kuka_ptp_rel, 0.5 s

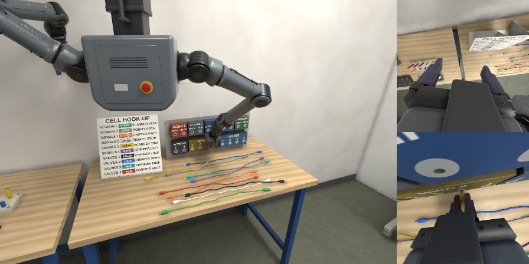R joints 32 66 -81 103 -12 -26 76, 425 -315 91, 49 18 -85, 35 -94 0, 13. L joints 38 137 -12 135 -77 47 123, 242 438 607, 10 -2 -99, 2 -100 2, 94. Torso joints 624. Base. Camera -849 -264 714, 93 2 -38, 2 -100 0

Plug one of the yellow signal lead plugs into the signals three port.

R: PTP_REL {A1 1.09, A2 -1.15, A3 0.00, A4 -1.01, A5 -1.09, A6 -0.06, A7 0.55}
R: GRIP(0.0)
L: PTP_REL {A1 -0.19, A2 0.10, A3 0.16, A4 -0.27, A5 -0.03, A6 0.09, A7 -0.16}
SET_torso({t1 -0.9})
